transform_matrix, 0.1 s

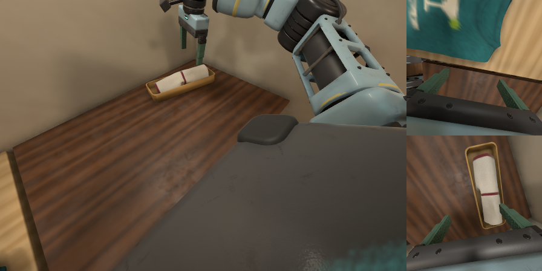R 607 -422 999, 15 4 -99, 96 -24 13, 110. L 433 255 965, 0 0 -100, 100 0 0, 110. Base. Camera 191 -54 1219, 42 -43 -80, -72 -69 0
right matrix: 0.232 0.961 0.149 0.607 0.970 -0.241 0.041 -0.422 0.075 0.135 -0.988 0.999; gripper: 0.110
left matrix: 0.001 1.000 0.003 0.433 1.000 -0.001 0.002 0.255 0.002 0.003 -1.000 0.965; gripper: 0.110
base: 0.000 0.000 0.000

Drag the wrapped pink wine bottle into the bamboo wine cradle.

done
